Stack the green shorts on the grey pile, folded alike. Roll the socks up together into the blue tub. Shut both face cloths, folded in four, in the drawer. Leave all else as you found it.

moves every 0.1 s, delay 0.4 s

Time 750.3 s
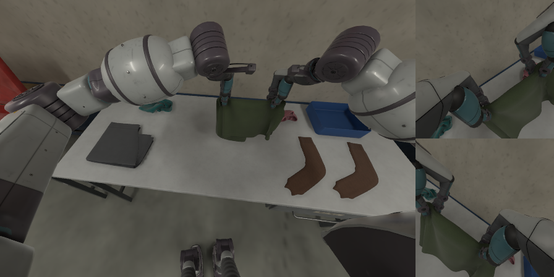C555 R563594357491600501495499600003t521542653i530565656m506567653e657580266 L517595361509600499477501403004t522459654i530436655m506434653e394569318 E494554

B498514497
B498516496
B498518496
B498520495
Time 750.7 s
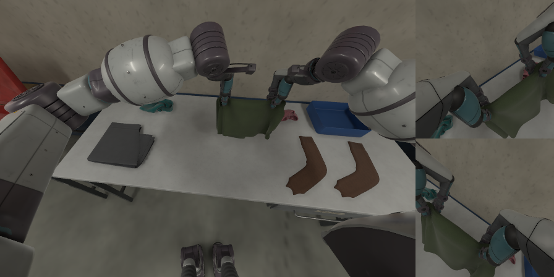C555 R563594357491600501495499600003t521542653i530565656m506567653e658580267 L517595361509600499477501403004t522459654i530436655m506434653e395569318 E494554

B498522494
B498524494
B497526494
B497528493
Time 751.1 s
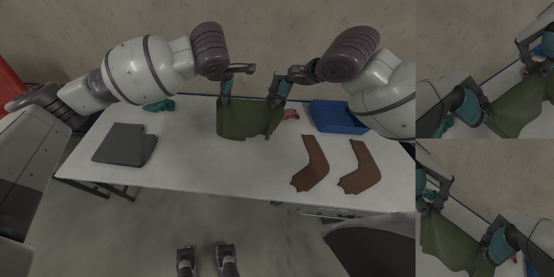C555 R563594357491600501495499600003t521542653i530565656m506567653e658580267 L517595361509600499477501403004t522459654i530436655m506434653e395569318 E494554

B497530492
B497531492
B496533492
B496534492
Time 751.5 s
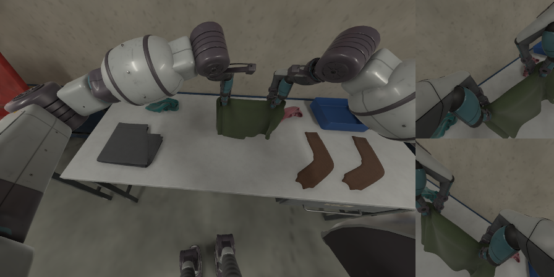C555 R563594357491600501495499600003t521542653i530565656m506567653e657580266 L517595361509600499477501403004t522459654i530436655m506434653e394569318 E494554

B496535491
B496536491
B496538491
B496539491
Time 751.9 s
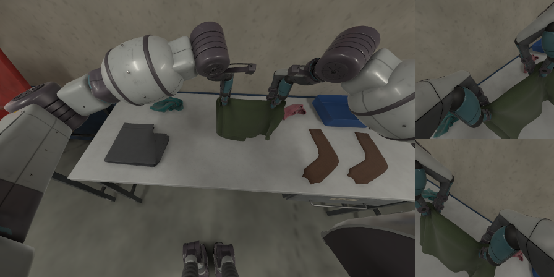C555 R563594357491600501495499600003t521542653i530565656m506567653e659580267 L517595361509600499477501403004t522459654i530436655m506434653e396569318 E494554

Lt504458482 B496539490
B496540490
B496540490
B496541490
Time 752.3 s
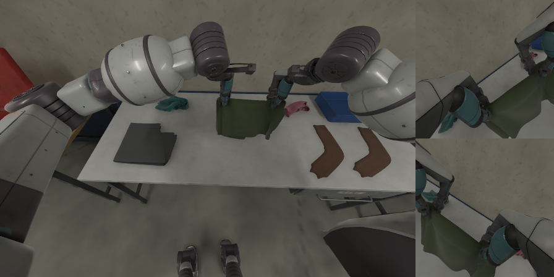C555 R563594357491600501495499600003t521542653i530565656m506567653e657580266 L517595361509600499477501403004t522459654i530436655m506434653e394569318 E494554

B496541490
B496541490
B496540490
B496540490
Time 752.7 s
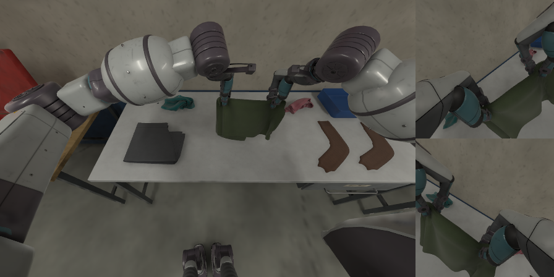C555 R563594357491600501495499600003t521542653i530565656m506567653e659580267 L517595361509600499477501403004t522459654i530436655m506434653e396569318 E494554

B496540490
B496540490
B496539490
B496538491
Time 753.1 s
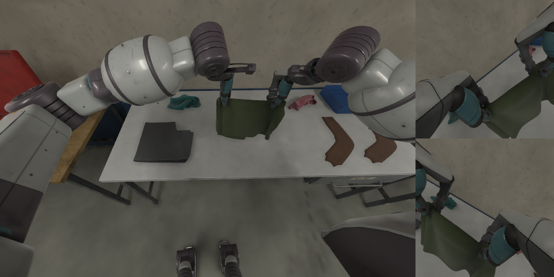C555 R563594357491600501495499600003t521542653i530565656m506567653e660580267 L517595361509600499477501403004t522459654i530436655m506434653e396569318 E494554

B496537491
B496536491
B496535491
B497534492
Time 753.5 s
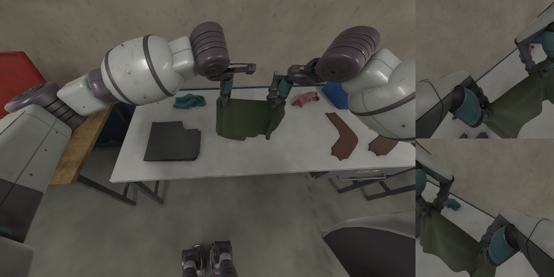C555 R563594357491600501495499600003t521542653i530565656m506567653e659580267 L517595361509600499477501403004t522459654i530436655m506434653e396569318 E494554

B497532492
B497530492
B497529493
B497527494
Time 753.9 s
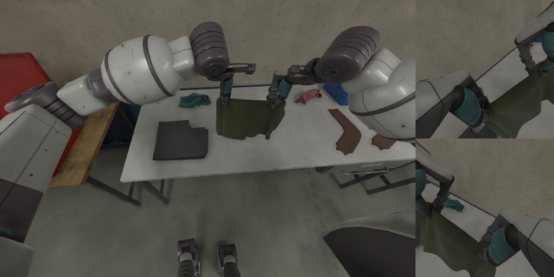C555 R563594357491600501495499600003t521542653i530565655m506567653e659580267 L517595361509600499477501403004t522459654i530436655m506434653e396569318 E494554

B497525494
B497523494
B498521494
B498519495
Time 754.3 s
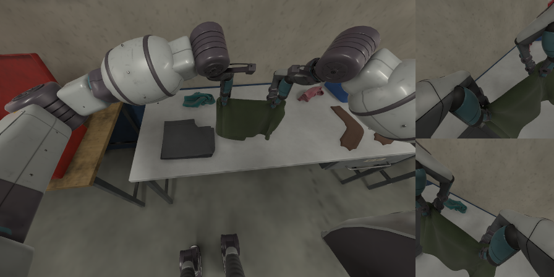C555 R563594357491600501495499600003t521542653i530565655m506567653e659580267 L517595361509600499477501403004t522459654i530436655m506434653e396569318 E494554

B498517496
B498514497
B499512497
B499510497
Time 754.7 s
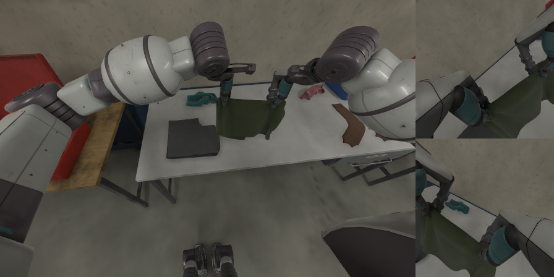C555 R563594357492600501495499600003t521542653i530565655m506567653e659580267 L517595361509600499477501403004t522459654i530436655m506434653e395569318 E494554

B499508498
B500505499
hold
hold
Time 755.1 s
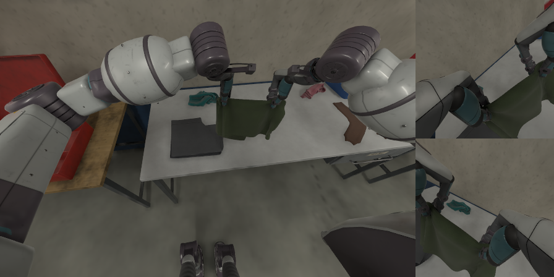C555 R563594357492600501495499600003t520542653i530564655m506567653e658580267 L517595361509600499477501403004t522459654i530436655m506434653e395569318 E494554

hold
hold
R500499500
hold
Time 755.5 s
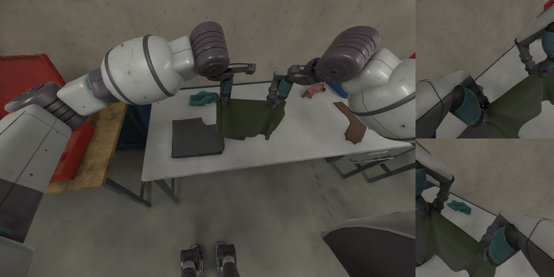C555 R563594357492600501495499600003t520542653i530564655m506567653e658580267 L517595361509600499477501403004t522459654i530436655m506434653e395569318 E494554

hold
hold
hold
R496500503 L496500502
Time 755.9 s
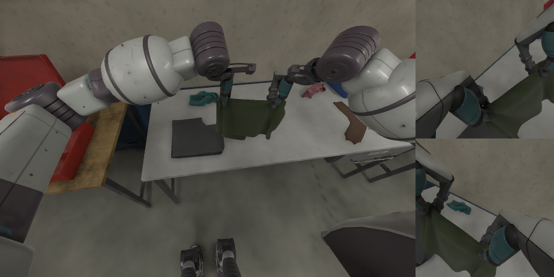C555 R563594357491600501495499600003t520542653i530564655m506567653e657580266 L517595361509600499477501403004t522459654i530436655m506434653e394569318 E494554

R492500506500499500500 L492500505
R490500508m500489495 L490500507500499500500
R490499509 L490500508
R490500509500499500500t506540483 L490500508500499500500
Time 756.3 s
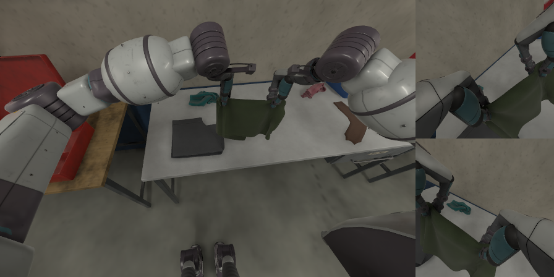C555 R563594357491600501495499600003t520542653i530564655m506567653e657580267 L517595361509600499477501403004t522459654i530436655m506434653e394569318 E494554

R489500509 L489500507
R488499510500499500500 L488500508500499500500
R486500511 L486500509500499500500
R485500512500499500500 L485500510500499500500
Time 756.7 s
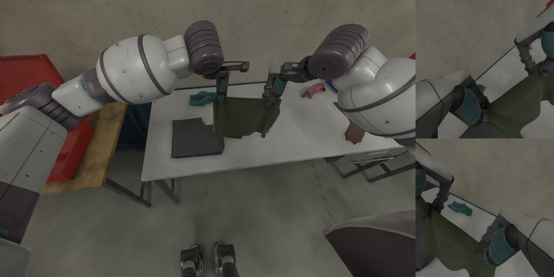C555 R559594361491600500494499600003t520542653i530564655m505567653e654584272 L513595364509600499478501402004t522459654i530436655m506434653e392569317 E494554

R485500513 L484500511500499500500
R484500514501498500500 L484500512500499500500
R482500515 L483500512500498500500e489496494
R481501516500498500500 L481500513
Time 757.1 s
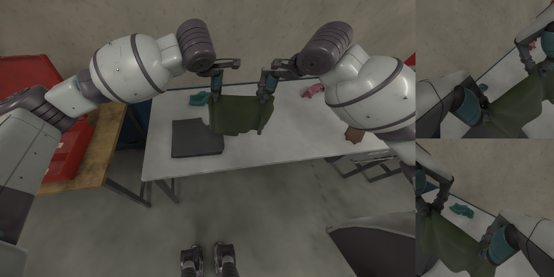C555 R554594365491600500493499600003t520542654i530565655m505567653e648588279 L508595368509600499480501402004t522459654i530436655m506434653e388569315 E494554

R480500516 L480500514501498500500
R479501517500498499500 L479500515
R478500518 L478500515500498500500
R477500519501498500500 L478500515500498500500
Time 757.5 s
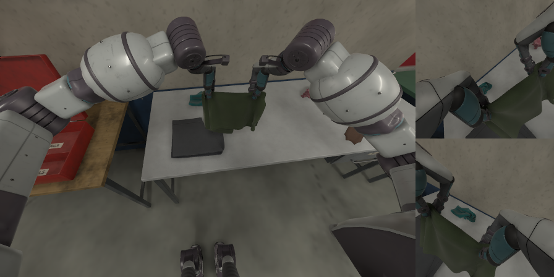C555 R546595372491600500490499600003t520542654i530565655m505567653e641592287 L500596374509600499482501402004t522459654i530436655m506434653e384569312 E494554

R477500519 L478501516500498500500
R477501519500498500500 L477501517
R477500520500498500500 L477500516501498500500e489496493
R477500520501498500500 L476500516501498500500e489495493
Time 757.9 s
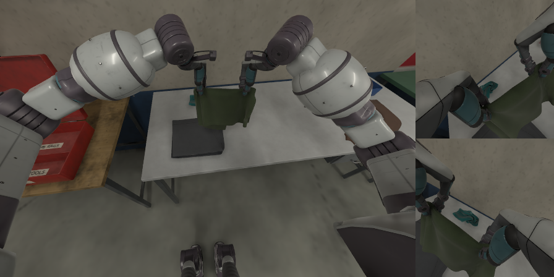C555 R537595379492600500488499599003t520542654i530565655m505567653e632595296 L492596380509600500485501401004t522459654i530436655m506434653e379568309 E494554

R477500519501498500500 L476500516500498500500
R477500518501498500500 L478500516500498500500
R478500518500498500500 L479500515
R480501518500498500500 L479500515501498500500
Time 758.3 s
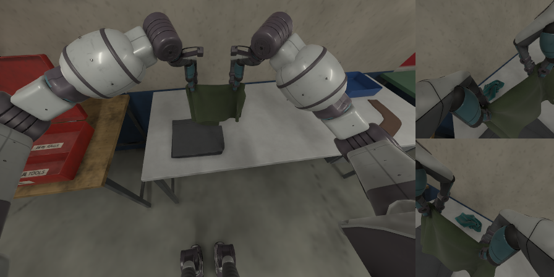C555 R527595388492600499485499599003t520542654i530565655m505567653e622596305 L482596387509600500488502401004t522459654i530436655m506434653e375568306 E494554

R480500517 L480500514
R481501516501499501500 L481501513500498500500
R482500515501498501500 L482501512
R483500514 L483500512500499500500
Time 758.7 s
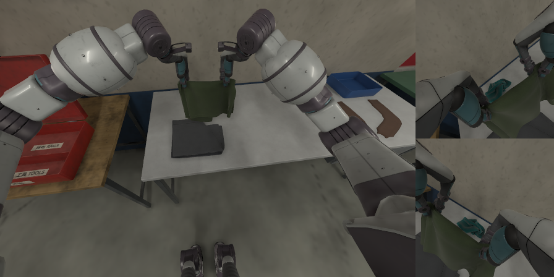C555 R518596396492600499482500598003t520542654i530565655m505567653e612596312 L472596394509600500490501400004t522459654i530436655m506434653e371567303 E494554

R485500513501499500500e487495509 L484499511501499500500
R485500512500499500500 L486499510501498500500
R487499511500499500500 L487500509
R488500510501499500500 L488500509500499500500e498496499
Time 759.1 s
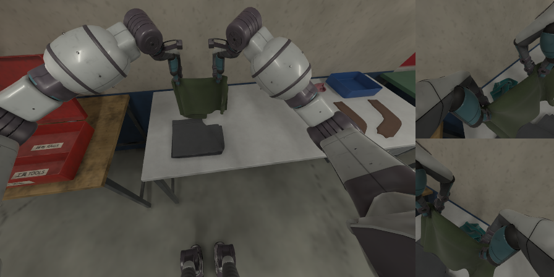C555 R510596403491600499479499598003t521542654i530565655m505567653e604596317 L464597400509600500493501400004t522459654i530436655m506434653e369567301 E494554

R489501509501499500500 L488500508
R490499508 L489499507500499500500
R490500508500499500500 L490500506
R490499508 L491500507
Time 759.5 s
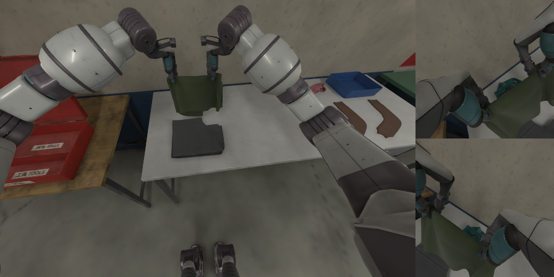C555 R504596409491600499478499597003t521542654i530565655m505567653e597594322 L458597405509600501495502400004t522459654i530436655m506434653e368567300 E494554

R492499507500499500500 L492500506500499500500
R495500504 L495500504
L498499501
hold
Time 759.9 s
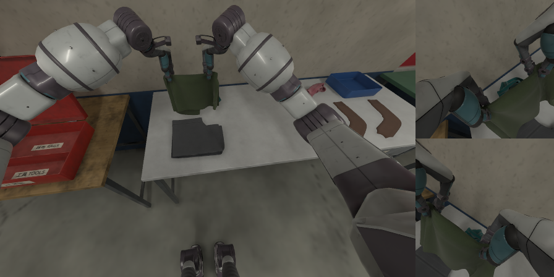C555 R499596413491600499476499597003t521542654i530565655m505567653e593593324 L453597408509600501496501400004t522459654i530436655m506434653e367566300 E494554

hold
hold
hold
hold
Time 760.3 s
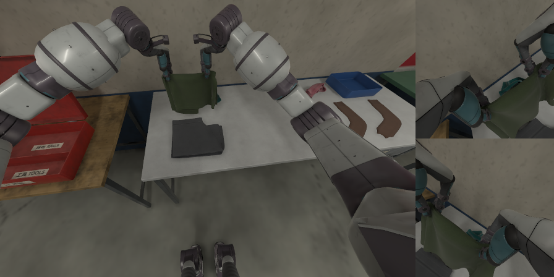C555 R497597414491600499476499597003t521542654i530565655m505567653e590593325 L452597409509600501497501400004t522459654i530436655m506434653e367566300 E494554

hold
hold
hold
hold
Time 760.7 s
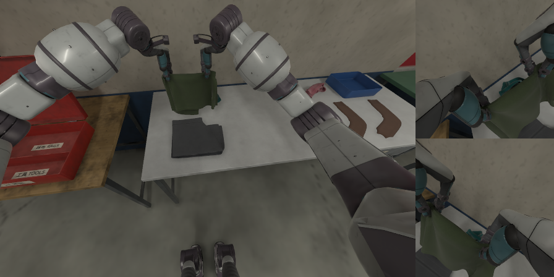C555 R497597414491600499476499597003t521542654i530565655m505567653e590593325 L452597409509600501497501400004t522459654i530436655m506434653e367566300 E494554

hold
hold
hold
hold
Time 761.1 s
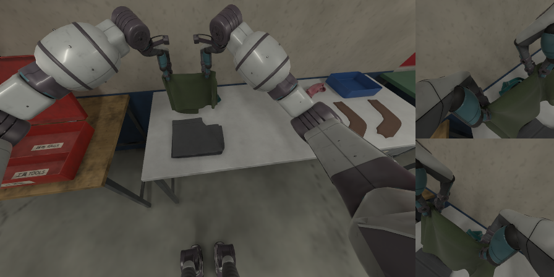C555 R497597414491600499476499597003t521542654i530565655m505567653e590593325 L452597409509600501497501400004t522459654i530436655m506434653e367566300 E494554

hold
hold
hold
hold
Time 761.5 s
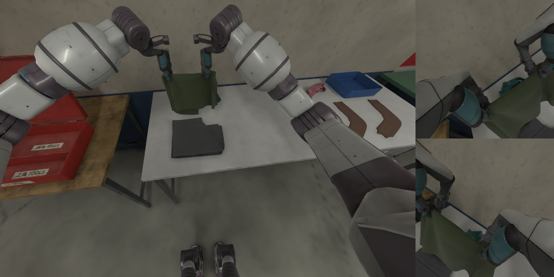C555 R497597414491600499476499597003t521542654i530565655m505567653e590593325 L452597409509600501497501400004t522459654i530436655m506434653e367566300 E494554

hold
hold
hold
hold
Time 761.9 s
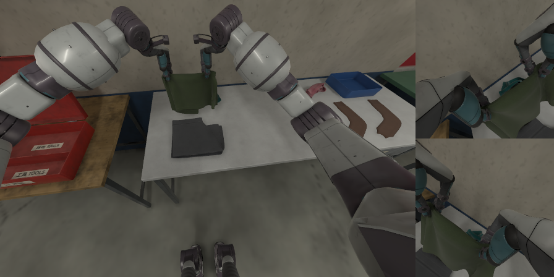C555 R497597414491600499476499597003t521542654i530565655m505567653e590593325 L452597409509600501497501400004t522459654i530436655m506434653e367566300 E494554

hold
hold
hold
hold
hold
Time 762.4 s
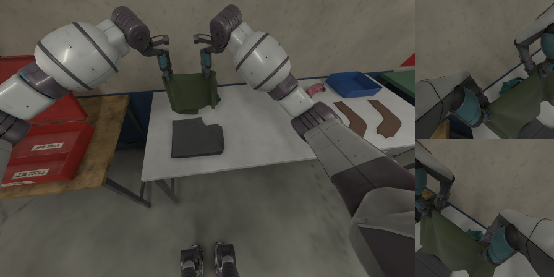C555 R497597414491600499476499597003t521542654i530565655m505567653e590593325 L452597409509600501497501400004t522459654i530436655m506434653e367566300 E494554

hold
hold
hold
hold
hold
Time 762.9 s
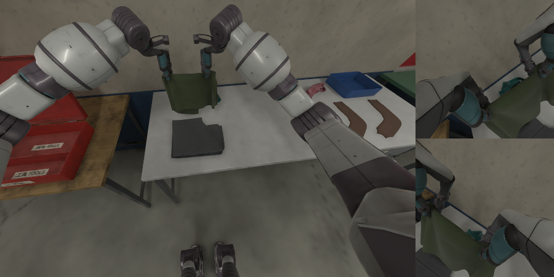C555 R497597414491600499476499597003t521542654i530565655m505567653e590593325 L452597409509600501497501400004t522459654i530436655m506434653e367566300 E494554

R500502497501500500500 L500502497501500501500
R501505493 L500505494
R501507491501500500500 L501507492502500500500
R501506492502500500500 L501507491
R501507492502500500500 L501507491502500500500
R501508490502500501500 L501507491502500500500
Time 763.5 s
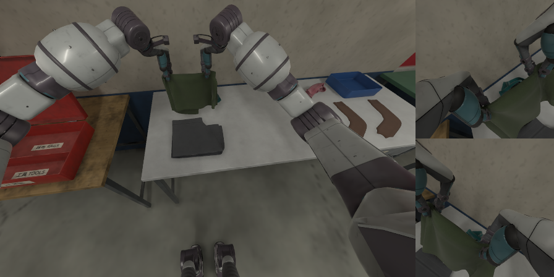C555 R497597414491600500476498597003t521542654i530565655m505567653e591593325 L452598409509600501497502400004t522459654i530436655m506434653e366566299 E494554

R501509490502500501500 L501509490502500501500
R501509489502500500500 L501510489502500501500
R501510488502500500500 L501510488502500500500
R501511487502500500500 L501511487502501500500e492504490
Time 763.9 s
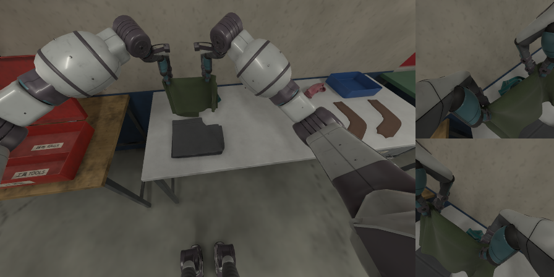C555 R498600410491600502476496597003t521542654i530565656m505567653e593596322 L452601405508600504497504400004t522459654i530436655m506434653e364568297 E494554

R502512486502499500500 L501512486503501500500e492504490
R502513485503499500500 L501512486503500500500e492506489
R502514485503500500500 L502514484503500501500i498529486e493508489
R502514484503500501500 L502514483503500501500e493508488
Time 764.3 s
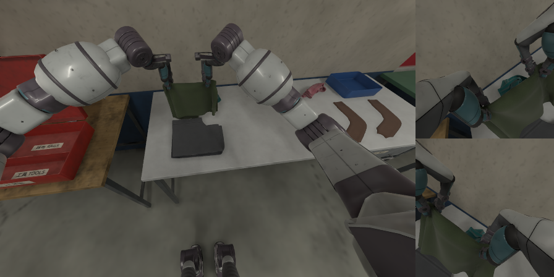C555 R498604406490599506476492597003t521542654i530565656m505567653e596601318 L452605401508599507497508400004t522459654i530436655m506434653e362571293 E494554

R502515483503500500500 L502516483503500500500e493509487
R502516482503500500500 L502516482503500500500e493509487
R502517481503500500500 L502517481503500500500e493510487
R503517481504500501500 L502517481504500501500e494510486
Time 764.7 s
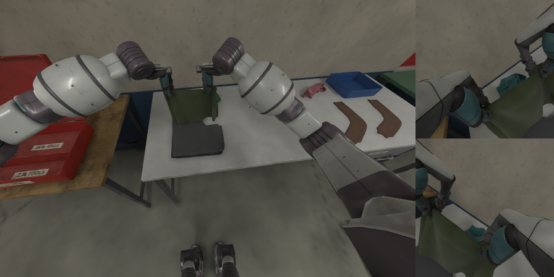C555 R499610400490599510476488596003t521542654i530565656m505567653e601605313 L453611395507599512496512401004t522459654i530436655m506434653e358573288 E494554

R502517481504500501500 L503518481504500501500e494510486
R502516481504500500500 L503517481504500500500
R502519480503500500500 L502519481503500500500
R502517481503500500500e512509483 L501517482503500501500
